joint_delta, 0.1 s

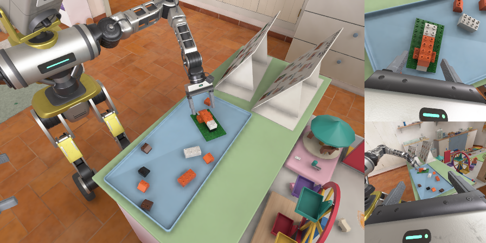R joints 44 48 -5 89 -53 89 -51, 456 -238 343, 10 98 -17, 99 -10 3, 110. L joints 47 97 -70 116 -100 36 8, 401 413 63, 51 -15 -85, -28 -96 0, 84. Torso joints 322. Base. Camera 856 -94 774, -49 42 -76, 65 76 0

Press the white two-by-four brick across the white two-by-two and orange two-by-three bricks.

R501500499499500500500500 L519470535514485546529500
